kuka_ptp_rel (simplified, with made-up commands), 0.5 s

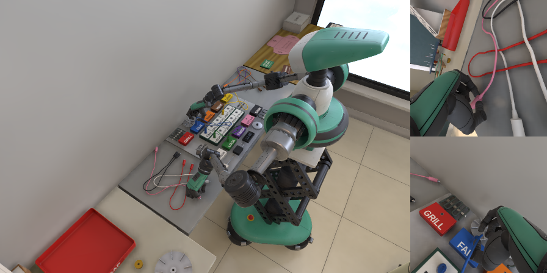R joints 54 10 -66 79 31 -61 50, 537 105 889, -6 20 -98, 96 29 0, 7, tips 18 31 106, 18 63 108, 6 44 74, -10 41 64, -22 40 57. L joints 8 82 -44 120 30 -93 104, 275 460 826, -35 17 -92, -44 -90 0, 2, tips 18 -35 106, 18 -58 107, 6 -45 63, -10 -43 56, -22 -42 51. Torso joints 317. Base. Camera -98 951 1942, 37 -55 -75, -83 -56 0

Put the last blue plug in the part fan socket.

R: PTP_REL {A1 1.80, A2 -2.27, A3 -2.81, A4 -1.29, A5 -4.47, A6 -4.44, A7 0.71}
R: GRIP(0.0)
R: SET_thumb({thumb_x -0.6, thumb_y 5.1, thumb_z -0.1})
R: SET_index({index_x 1.2, index_y -4.7, index_z 0.8})
R: SET_middle({middle_x -1.0, middle_y -0.1, middle_z -0.4})
R: SET_ring({ring_x 0.1, ring_y -0.4, ring_z 2.7})
R: SET_little({little_x 1.0, little_y -1.5, little_z 1.3})
L: PTP_REL {A1 0.02, A2 -0.03, A3 0.00, A4 0.01, A5 -0.02, A6 -0.05, A7 -0.01}
L: GRIP(0.0)
